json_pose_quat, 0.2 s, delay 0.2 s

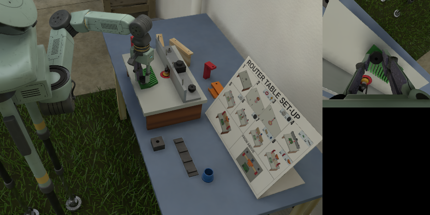R 578 118 170, 0 0 -100, -65 76 0, 31. Base. Camera 344 -894 1030, 21 67 -71, 96 -29 1
{"arm": {"position": [0.578, 0.118, 0.170], "rotation": [0.000, -0.346, 0.938, 0.000], "gripper": 0.031}, "base": [0.000, 0.000, 0.000]}

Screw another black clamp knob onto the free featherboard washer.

{"arm": {"position": [0.578, 0.118, 0.169], "rotation": [0.000, 0.060, 0.998, 0.000], "gripper": 0.026}}
